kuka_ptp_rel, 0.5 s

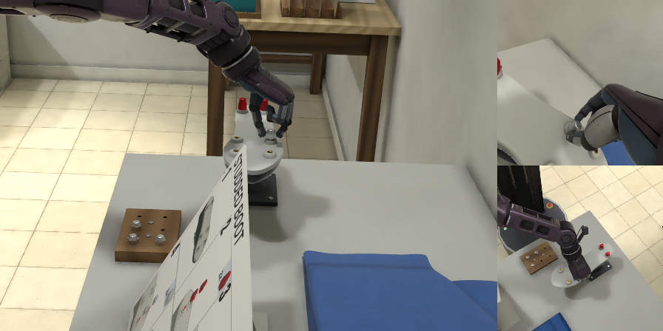R joints 99 24 -119 78 -113 48 -111, 641 -88 970, 0 -1 -100, 100 0 0, 7, tips 13 26 105, 13 54 105, 6 37 60, -8 33 54, -18 33 48. Torso joints 697. Base. Camera 583 -1344 1499, 2 90 -43, 100 0 4

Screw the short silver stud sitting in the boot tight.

GRIP(0.9)
SET_thumb({thumb_x -12.8, thumb_y 7.5, thumb_z -0.7})
SET_index({index_x 12.0, index_y -6.8, index_z -0.8})
